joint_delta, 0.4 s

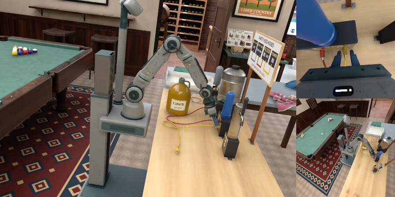R joints -2 24 -5 119 12 10 -12, 594 -22 76, 46 -2 -89, -3 -100 0, 28. Torso joints 447. Base. Camera 253 -1494 797, -7 92 -39, 99 12 11

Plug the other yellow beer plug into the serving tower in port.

R323451251501461627707503 T501 B500500500
